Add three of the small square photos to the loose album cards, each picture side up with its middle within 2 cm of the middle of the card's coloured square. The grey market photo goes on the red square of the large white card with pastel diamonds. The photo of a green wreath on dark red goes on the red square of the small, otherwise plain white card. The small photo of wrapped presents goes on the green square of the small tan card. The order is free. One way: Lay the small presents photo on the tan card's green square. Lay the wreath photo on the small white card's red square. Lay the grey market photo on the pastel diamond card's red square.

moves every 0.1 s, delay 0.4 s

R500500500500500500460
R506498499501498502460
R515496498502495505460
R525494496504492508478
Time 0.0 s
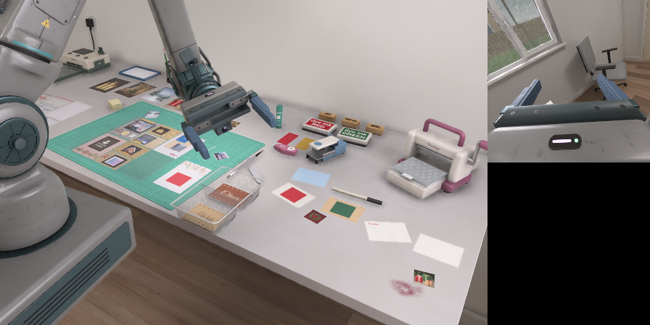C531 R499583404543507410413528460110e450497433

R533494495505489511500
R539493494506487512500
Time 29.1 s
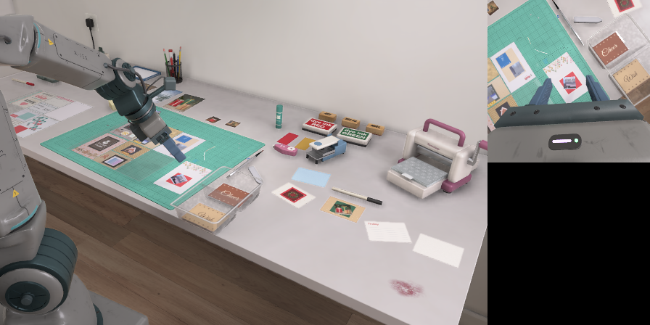C531 R458629476545586523545500411066e403541390

hold
hold
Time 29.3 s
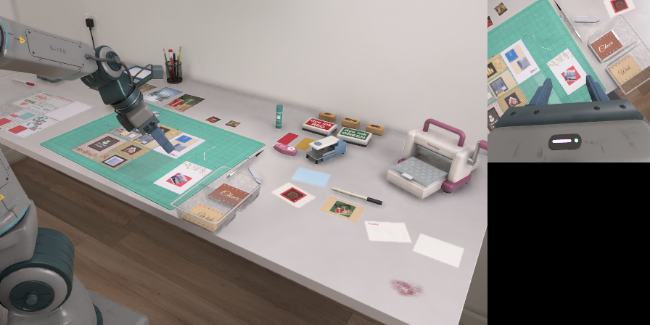C531 R453624473545586524546501411066e393543385

hold
hold
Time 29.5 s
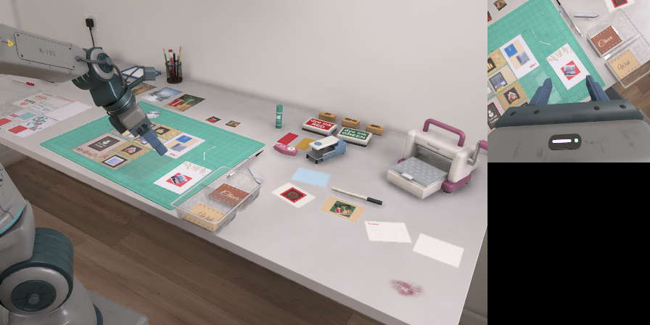C531 R450625472545586523546500411066e389544383

hold
hold
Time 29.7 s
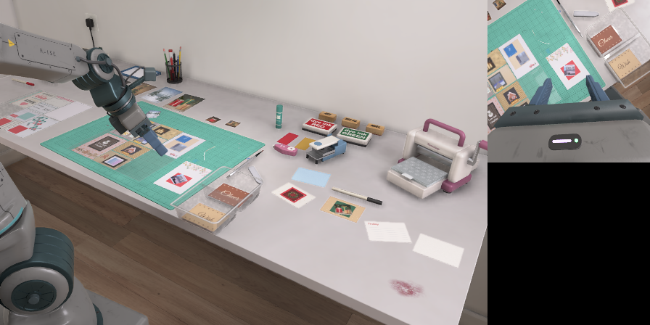C531 R450625472545586523546500411066e389544383

hold
hold
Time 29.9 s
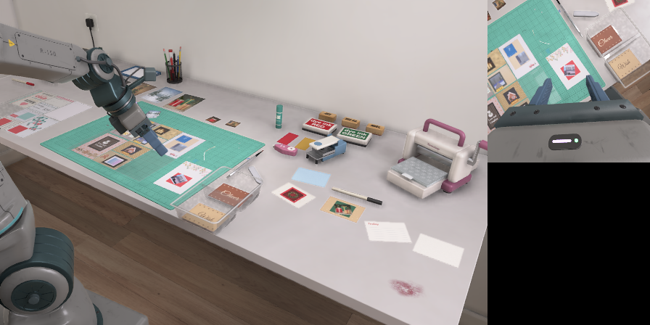C531 R450625472545586523546500411066e390544383

hold
hold
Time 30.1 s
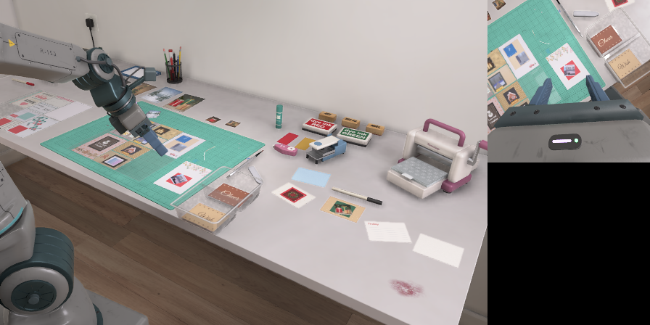C531 R450625472545586523545500411066e390544383

hold
hold
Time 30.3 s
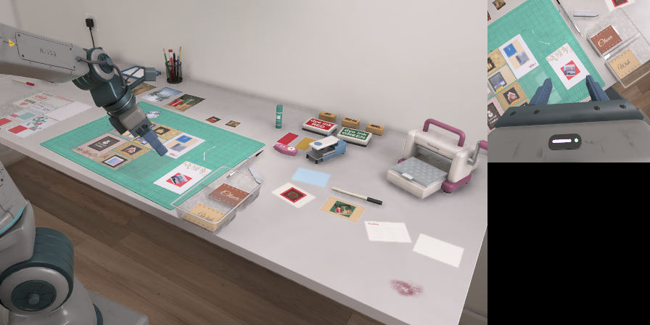C531 R450625472545586523545500411066e390544383

done
